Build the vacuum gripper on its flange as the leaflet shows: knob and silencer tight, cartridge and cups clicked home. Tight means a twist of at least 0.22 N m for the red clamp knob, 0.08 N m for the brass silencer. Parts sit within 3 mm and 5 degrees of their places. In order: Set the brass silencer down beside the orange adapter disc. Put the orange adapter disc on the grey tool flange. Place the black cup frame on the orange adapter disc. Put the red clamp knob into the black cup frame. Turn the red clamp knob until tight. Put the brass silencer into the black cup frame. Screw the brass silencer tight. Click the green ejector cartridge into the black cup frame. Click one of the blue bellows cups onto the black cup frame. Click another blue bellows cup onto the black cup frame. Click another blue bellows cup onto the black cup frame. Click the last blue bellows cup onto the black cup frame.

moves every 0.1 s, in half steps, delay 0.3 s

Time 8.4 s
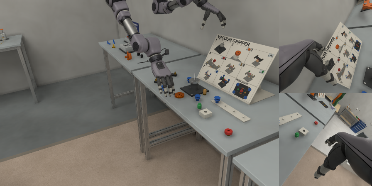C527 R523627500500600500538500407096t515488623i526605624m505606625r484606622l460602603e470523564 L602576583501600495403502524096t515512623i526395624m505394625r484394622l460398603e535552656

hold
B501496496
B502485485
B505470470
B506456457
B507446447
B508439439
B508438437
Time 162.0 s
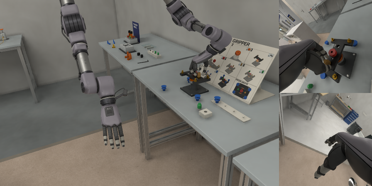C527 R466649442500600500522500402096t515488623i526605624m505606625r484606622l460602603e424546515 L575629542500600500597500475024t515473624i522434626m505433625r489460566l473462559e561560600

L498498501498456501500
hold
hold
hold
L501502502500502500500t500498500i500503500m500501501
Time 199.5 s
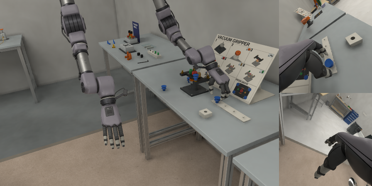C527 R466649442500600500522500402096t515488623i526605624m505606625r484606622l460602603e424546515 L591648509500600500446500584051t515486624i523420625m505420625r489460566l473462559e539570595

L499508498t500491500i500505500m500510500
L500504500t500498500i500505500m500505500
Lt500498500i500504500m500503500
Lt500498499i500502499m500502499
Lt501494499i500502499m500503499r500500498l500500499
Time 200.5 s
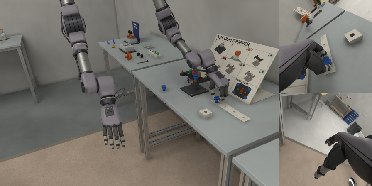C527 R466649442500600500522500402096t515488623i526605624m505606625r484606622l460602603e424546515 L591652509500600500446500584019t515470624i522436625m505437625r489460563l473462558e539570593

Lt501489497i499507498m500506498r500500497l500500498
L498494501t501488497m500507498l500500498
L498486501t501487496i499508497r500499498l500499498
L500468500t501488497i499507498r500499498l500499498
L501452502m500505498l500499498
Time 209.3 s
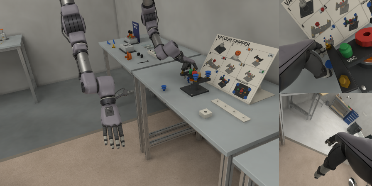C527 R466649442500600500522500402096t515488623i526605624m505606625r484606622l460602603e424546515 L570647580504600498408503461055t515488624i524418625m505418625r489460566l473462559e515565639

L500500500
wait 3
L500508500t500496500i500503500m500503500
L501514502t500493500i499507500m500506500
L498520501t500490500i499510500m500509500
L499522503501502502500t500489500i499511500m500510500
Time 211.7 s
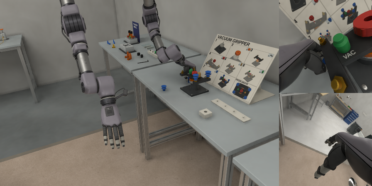C527 R466649442500600500522500402096t515488623i526605624m505606625r484606622l460602603e424546515 L570653580500600500408500462018t515471624i522437625m505437625r488459561l473461555e516567636

L501434497500508500500t501486496i499508498m500506498r500499498l500500499
L503422496500516500500t501486496m500507497l500499498
L506416493499530498500t502485496i499509498m500508497
L507414486499544498500t502484495i499510497r500499499
L509420482498556496500t502483495m500509497l500500499
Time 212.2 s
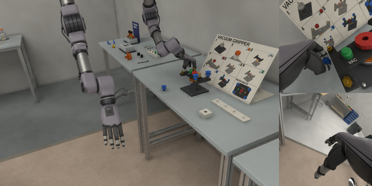C527 R466649442500600500522500402096t515488623i526605624m505606625r484606622l460602603e424546515 L570639580500600500406500467017t515470623i522437625m505438625r488458558l473461553e517563643

L510430480498564496500
L510446480498570496500
L510464480498572496500
L510484480498566496500
L508500483498556496500t502484495i499509497m500507496r500500499l500499499
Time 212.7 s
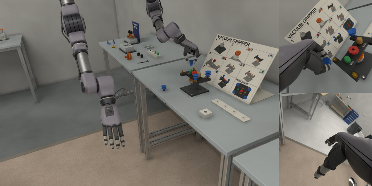C527 R466649442500600500522500402096t515488623i526605624m505606625r484606622l460602603e424546515 L571621576502600499401502510017t515470624i522438625m505438625r488457557l472460552e524554654

L505514487499544498500
L506524493499532498500t502485496m500507497
L505524496t502483495m500508497
L501518497500506500500
hold
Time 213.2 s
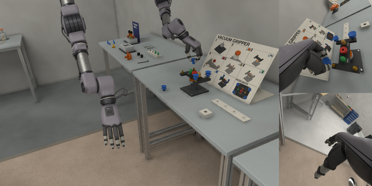C527 R466649442500600500522500402096t515488623i526605624m505606625r484606622l460602603e424546515 L574620571504600497419505559017t515470624i522438625m505438625r488457556l472459551e541541662

hold
L501500502
hold
hold
hold
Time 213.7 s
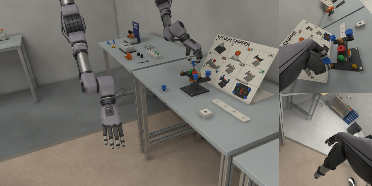C527 R466649442500600500522500402096t515488623i526605624m505606625r484606622l460602603e424546515 L574623571504600497421505561017t515470624i522438625m505438625r488457556l472459551e540543661

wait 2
L501502497503500501500
L501504497
L501506497504500503500
L500506500
L502506499
L500506500
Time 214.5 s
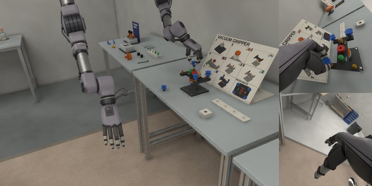C527 R466649442500600500522500402096t515488623i526605624m505606625r484606622l460602603e424546515 L574624571503600499421504561017t515470624i522438625m505438625r488457556l472459551e540543661

L500506500
L500506500
L500508500
L500508500
L500506500
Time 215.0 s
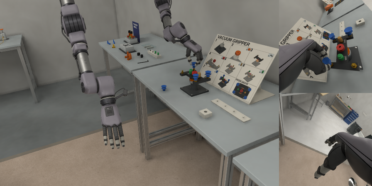C527 R466649442500600500522500402096t515488623i526605624m505606625r484606622l460602603e424546515 L574625571503600499421503561017t515470624i522438625m505438625r488457556l472459551e539544660

L500506500
L500506500
L500508500
L500508500
L498508501t503484495
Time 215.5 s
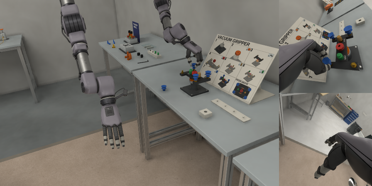C527 R466649442500600500522500402096t515488623i526605624m505606625r484606622l460602603e424546515 L574627571503600499421503561017t515470624i522438625m505438625r488457556l472459551e538546659

L498508501
L498510501
L500500500
hold
Lt502482495
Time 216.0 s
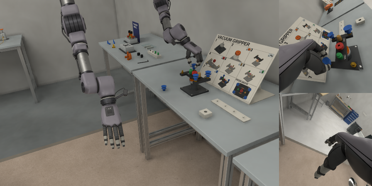C527 R466649442500600500522500402096t515488623i526605624m505606625r484606622l460602603e424546515 L574627571503600499421503561017t515470624i522438625m505439624r488457556l472459551e537546659

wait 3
L500502500500502500500t501489497i500505498m500505498
L500502500500504500500t500498500i500501500m500501500
Lt500501500i500499500m500499500
hold
Lt500501500i500499500m500499500
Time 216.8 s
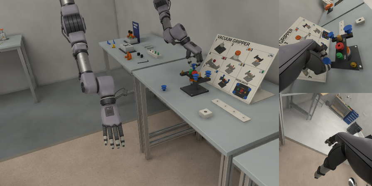C527 R466649442500600500522500402096t515488623i526605624m505606625r484606622l460602603e424546515 L574627571503600499421503561017t515470624i522438625m505438625r488457556l472459551e537546659

Li500499500m500498500
Lt500504500i500495500m500495500
Lt500508500i501490500m500489500r500502504l500502503
Lt500513500i501486500m500487501r500501505l500501504
L500498500t500512500i501488500m500488501r500501505l500501504
L499492498t500509500i501491500m500491500r500501505l500501505
L497484499502502499500t500504500m500495500r500501505
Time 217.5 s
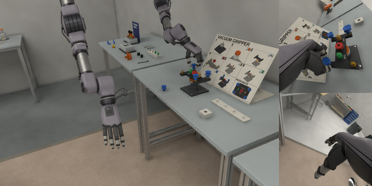C527 R466649442500600500522500402096t515488623i526605624m505606625r484606622l460602603e424546515 L574628571503600499422503562033t515478624i523430625m505429625r488459558l472461552e538546659

L489474496503506496500l500501504
L475466494501512493500
L450470488501524488500
L429484485504534485500
L408506479503546483500
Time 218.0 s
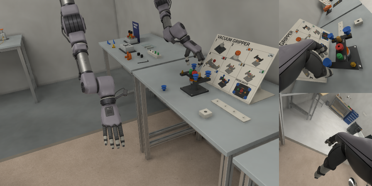C527 R466649442500600500522500402096t515488623i526605624m505606625r484606622l460602603e424546515 L573624570505600500424504564055t515488624i524418625m505418625r489460566l473462559e537544661

L394522472499554483500
L388538473499558487500
L389550475499558494500
L400562476499554503500
L415570478502546508500
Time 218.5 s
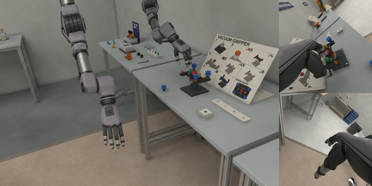C527 R466649442500600500522500402096t515488623i526605624m505606625r484606622l460602603e424546515 L552623565519598497453512588055t515488624i524418625m505418625r489460566l473462560e506550660

L433572480505536515500
L454566486509526520500
L476556491512516521500
L492544497511506519500
L499532498509502514500
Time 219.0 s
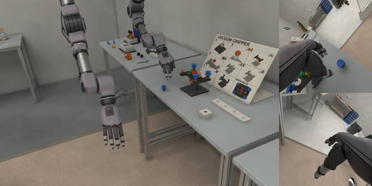C527 R465649442500600500522500402096t515488623i526605624m505606625r484606622l460602603e424546515 L529640560512599492491509599055t515488624i524418625m505418625r489460566l473462560e494556651

L502520499506500508500
hold
L500502500501500502500
hold
hold
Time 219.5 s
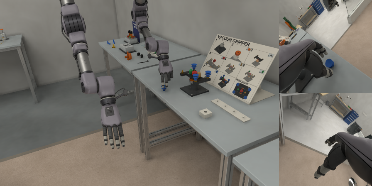C527 R466649442500600500522500402096t515488623i526605624m505606625r484606622l460602603e424546515 L527649559501600500495500600055t515488624i524418625m505418625r489460566l473462560e499560647

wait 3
L501508502t500496500i500504500m500504500
L501514502501500502500t500492500i499507500m500507500
L501520502t500489500i499510500m500510500
L500520500t500489500i499510500m500510500
L500516500t500490500i499511500m500511500
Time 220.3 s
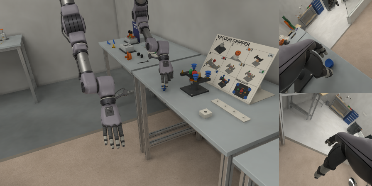C527 R466649442500600500522500402096t515488623i526605624m505606625r484606622l460602603e424546515 L527649559500600500496500600054t515488624i524419625m505419625r489460566l473462560e500560647

L500510500t500490500i499510500m500505500
Lt500497500i500504500m500505500
Lm500504500
Lt501494498i500503499m500504499l500500499
Lr500500498l500500498
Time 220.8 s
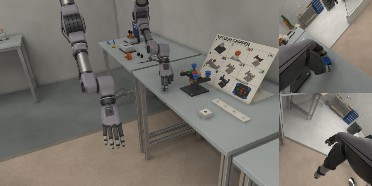C527 R466649442500600500522500402096t515488623i526605624m505606625r484606622l460602603e424546515 L527653560499600500496500600023t515472624i522435625m505434625r489460566l473462560e501561645

Lt501492498i500504499m500503498r500500497l500500497
Lt500494499i500505499
Lr500500497l500500498
Lt500493498m500503499l500499498
Lt501491498i500505499m500504499r500500497
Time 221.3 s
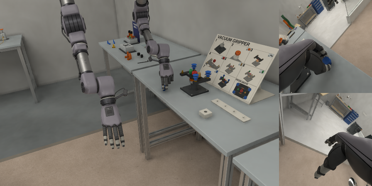C527 R466649442500600500522500402096t515488623i526605624m505606625r484606622l460602603e424546515 L527653560500600500496500600019t515470624i522436625m505436625r489460564l473462558e501561645

Lt501490498i500506499r500499498l500499498
L500494500t501490497i499507498r500499498l500499498
L500486500t501489497i499508498m500505498r500499498
L500468500t502487496i499509497m500507498r500499498l500500498
L502452499r500499498l500500498
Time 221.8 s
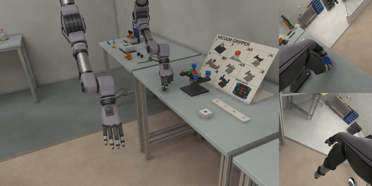C527 R466649442500600500522500402096t515488623i526605624m505606625r484606622l460602603e424546515 L527653560499600500496500600018t515470624i522436626m505437625r488459560l473461554e501561646

L512436503m500506498r500499498
L529426504497500499500l500499499
L553420509
L572418513496500500500
L589428516496500500500t501485496i499509498m500506498
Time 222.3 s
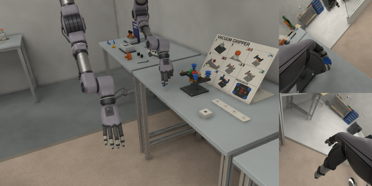C527 R465649442500600500522500402096t515488623i526605624m505606625r484606622l460602603e424546515 L528642560500600500496500600017t515470624i522437625m505438625r488457557l472460551e502557652

L594440518496500500500t501483495i499510497m500507497
L581460513496500500500t501485496i499509498m500506498
L562478509496500500500t502484495i499510497m500507497
L538494506t503483495m500508497
L520504504t502489497i499507498m500505498r500500499
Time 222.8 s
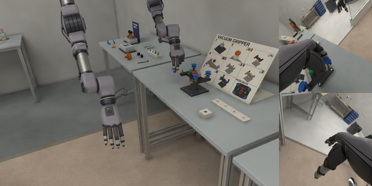C527 R466649442500600500522500402096t515488623i526605624m505606625r484606622l460602603e424546515 L548624563500600497496503600017t514469624i522437625m505438625r488457556l472460551e537543662

L505506502499500498500t502490497m500504498
hold
Lm500504499
hold
hold
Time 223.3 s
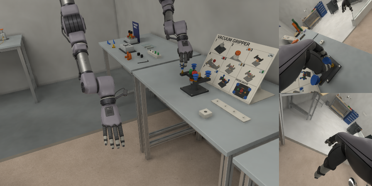C527 R466649442500600500522500402096t515488623i526605624m505606625r484606622l460602603e424546515 L555623564500600495496505600018t515470624i522437625m505438625r488457555l472460551e546538662

hold
hold
L499502498
L499504498501500497500
L499504498503500496500
L499504498505500496500
